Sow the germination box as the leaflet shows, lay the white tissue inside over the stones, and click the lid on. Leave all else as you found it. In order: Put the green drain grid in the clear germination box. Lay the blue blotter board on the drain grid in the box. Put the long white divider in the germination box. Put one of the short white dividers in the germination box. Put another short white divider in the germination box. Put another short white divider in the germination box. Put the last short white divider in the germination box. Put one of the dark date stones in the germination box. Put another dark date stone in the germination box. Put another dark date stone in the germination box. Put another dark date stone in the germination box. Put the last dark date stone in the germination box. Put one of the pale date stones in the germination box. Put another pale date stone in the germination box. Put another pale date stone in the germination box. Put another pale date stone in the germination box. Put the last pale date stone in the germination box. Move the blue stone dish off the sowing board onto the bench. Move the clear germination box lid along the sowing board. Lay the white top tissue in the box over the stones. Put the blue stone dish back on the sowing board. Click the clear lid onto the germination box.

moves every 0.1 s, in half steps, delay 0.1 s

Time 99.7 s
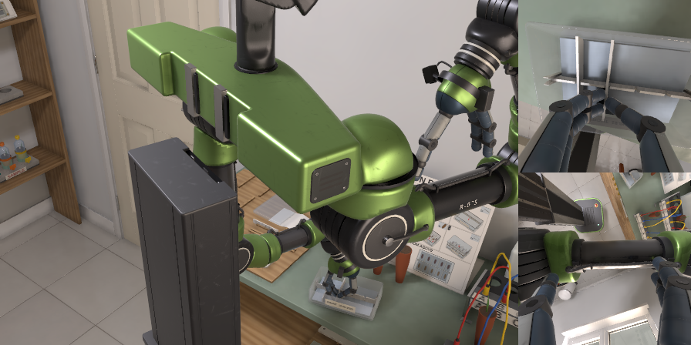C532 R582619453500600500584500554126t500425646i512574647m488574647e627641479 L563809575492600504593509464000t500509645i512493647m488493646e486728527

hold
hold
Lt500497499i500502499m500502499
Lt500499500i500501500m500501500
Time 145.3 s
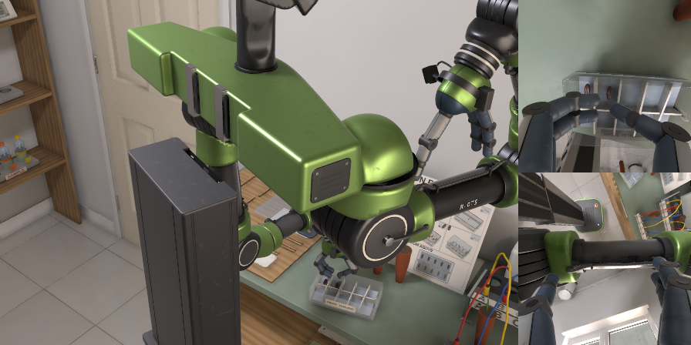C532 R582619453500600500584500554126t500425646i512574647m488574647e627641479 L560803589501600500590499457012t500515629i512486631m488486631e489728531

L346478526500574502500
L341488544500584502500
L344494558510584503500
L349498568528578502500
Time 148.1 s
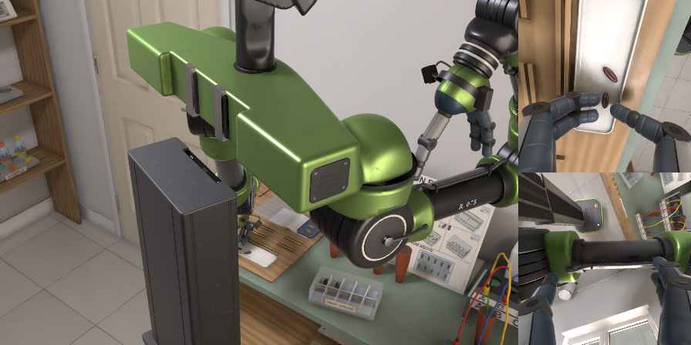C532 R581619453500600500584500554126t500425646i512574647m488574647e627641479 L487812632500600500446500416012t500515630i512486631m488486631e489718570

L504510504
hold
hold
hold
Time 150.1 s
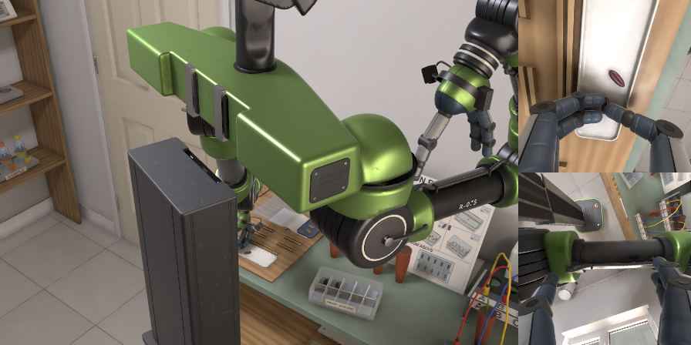C532 R581619453500600500584500554126t500425646i512574647m488574647e627641479 L489814634500600501446501416001t500509628i512491631m488491630e490716573

L509444487506496500500t500498500
L532438467518482495500
L565448437533458489500
L595464408537434483500
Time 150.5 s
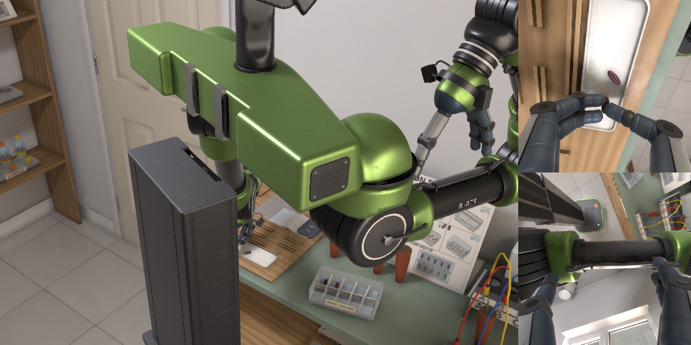C532 R581619453500600500584500554126t500425646i512574647m488574647e627641479 L490807632501600504448504414000t500509629i512491631m488491630e489721564

L614472393527416480500
L620476390508406479500t500497498
L622480392491404483500t500498499m500502500
L624482396473408488500t500498499i500501500
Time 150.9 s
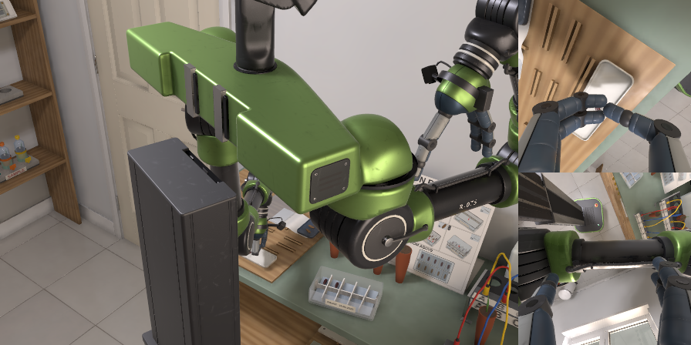C532 R581619452500600500584500554126t500425646i512574647m488574647e627641479 L507802618504597522489522403000t500507628i512494629m488493629e488728540

L619484405463422495500
L581488434470450496500i500501500
L543494463t500499500i500502500
hold
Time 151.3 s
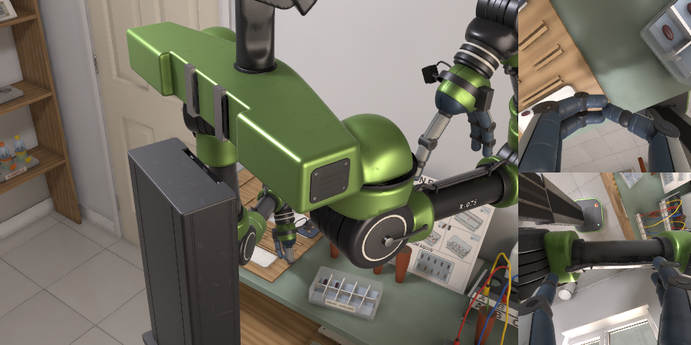C532 R582619453500600500584500554126t500425646i512574647m488574647e627641479 L526800602500600508533508406000t500506628i512495629m488494630e489728535

Lm500501500
Lt500498499
Lt500499500i500501500
hold
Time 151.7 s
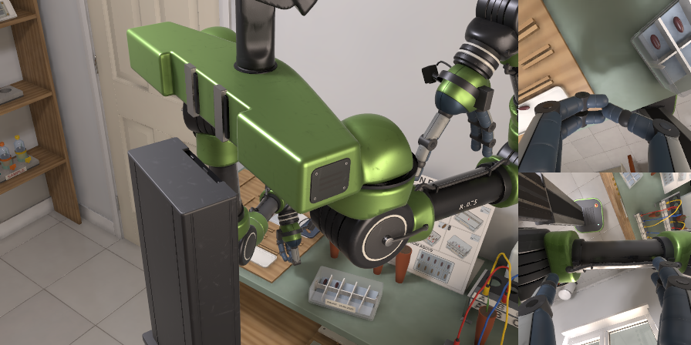C532 R581619453500600500584500554126t500425646i512574647m488574647e627641479 L528800600501600505537504407000t500505628i512496630m488495630e489728535

L492500505t500501500i500499500m500499500
L477502514502498500500t500504500i500496500m500497500
L454506530504494500500t500508501i500492501m500493501
L427510546506492500500t500509501i500491501m500492501
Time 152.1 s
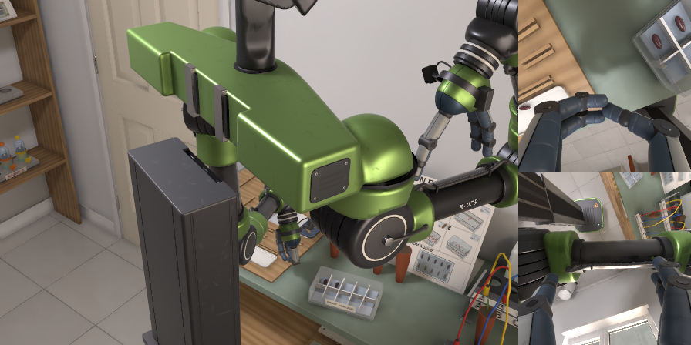C532 R582619453500600500584500554126t500425646i512574647m488574647e627641479 L527800601501600505537505407000t500506628i512495630m488494630e489728535

L404512562506490500500
L387514573506488500500
L382514579504490502500
L384516577502490504500
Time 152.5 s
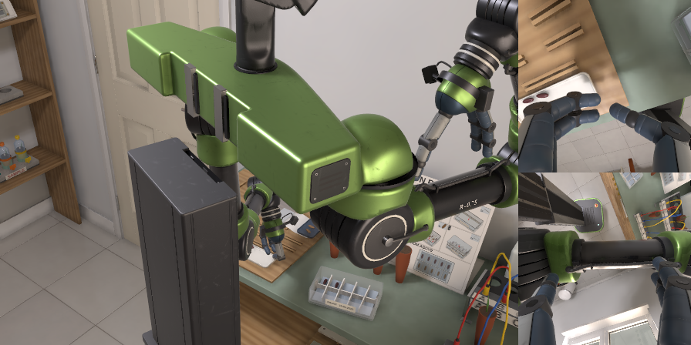C532 R581619453500600500584500554126t500425646i512574647m488574647e627641479 L513802610501600508542507409011t500515630i512486631m488487631e488728539

L397514568
L420510552498496502500
L445506536498498502500
L469502518498498502500
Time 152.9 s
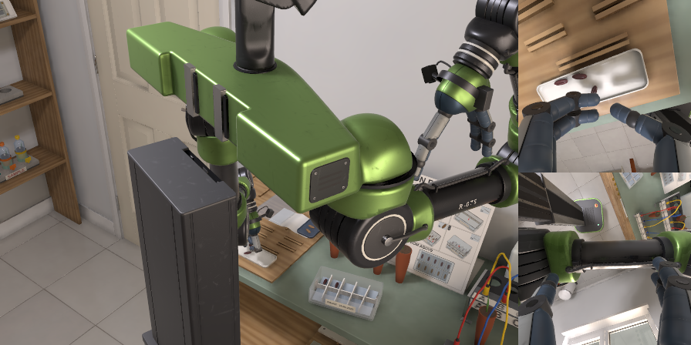C532 R581619453500600500584500554126t500425646i512574647m488574647e627641479 L496804623500600509546508411012t500515630i512486631m488486631e486726550

hold
hold
L500496498
hold
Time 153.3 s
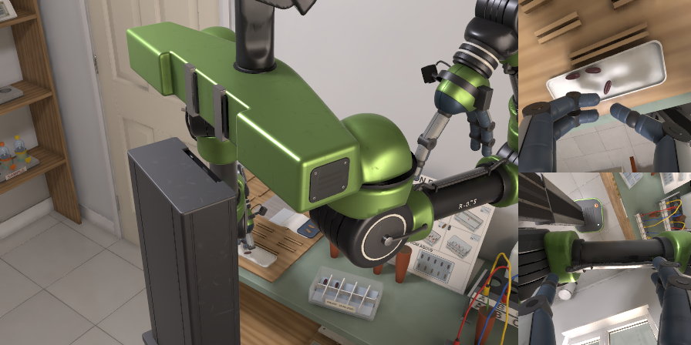C532 R581619453500600500584500554126t500425646i512574647m488574647e627641479 L492805625499600508546507412012t500515630i512486631m488486631e485725553

L500498498
L504510500498502500500
L508522503494506500500
L514536505490508499500
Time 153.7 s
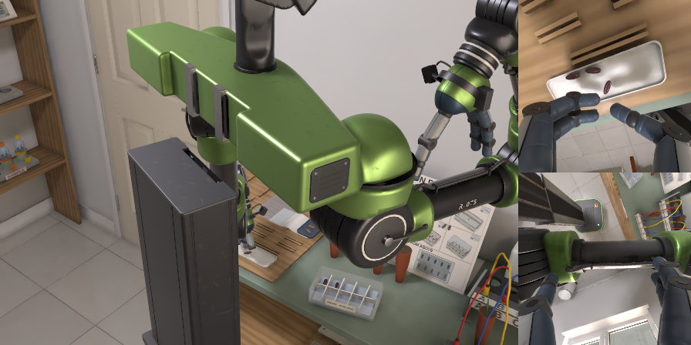C532 R581619453500600500584500554126t500425646i512574647m488574647e627641479 L492805625499600507546507412012t500515630i512486631m488486631e485725553

L515544507488508499500
L510542505490506499500
L506532502
L502518498
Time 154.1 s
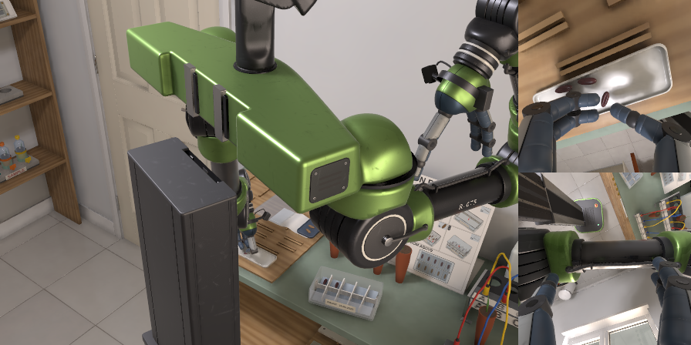C532 R581619453500600500584500554126t500425646i512574647m488574647e627641479 L495812626500600501542501409012t500515630i512486631m488486631e486722562

L500508496
hold
hold
hold
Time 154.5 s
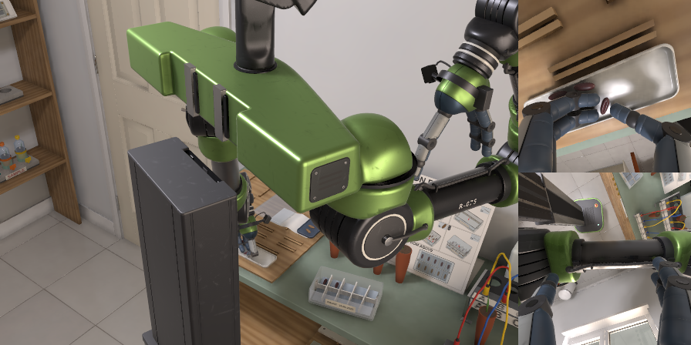C532 R581619453500600500584500554126t500425646i512574647m488574647e627641479 L495814626500600500542500409012t500515629i512486631m488486631e486721564

hold
Lt500495501i500506500m500505500
Lt500495500
Lm500505499
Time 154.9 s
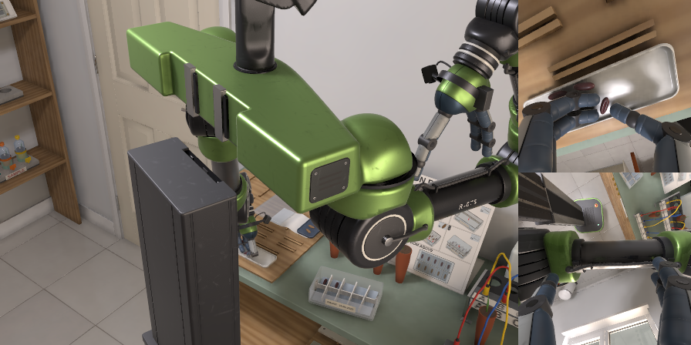C532 R581619453500600500584500554126t500425646i512574647m488574647e627641479 L495814626500600500542500409011t500515629i512486631m488487631e486721564

Lt500495500i500506499m500506499
Lt500499500i500501499m500501499
Lt500498498i500502498m500501499
Lt500497497i500502498m500502498
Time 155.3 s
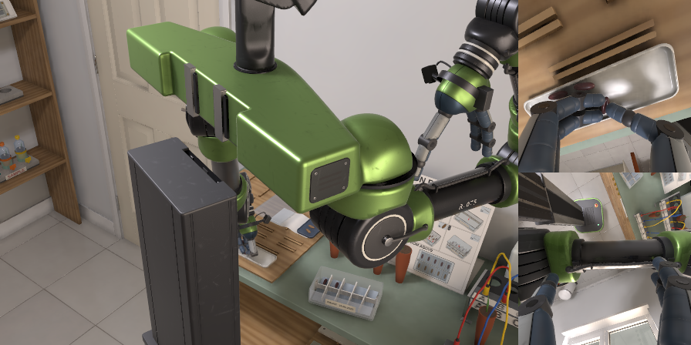C532 R581619453500600500584500554126t500425646i512574647m488574647e627641479 L495814626500600500542500409002t500510630i512491631m488491631e486721564

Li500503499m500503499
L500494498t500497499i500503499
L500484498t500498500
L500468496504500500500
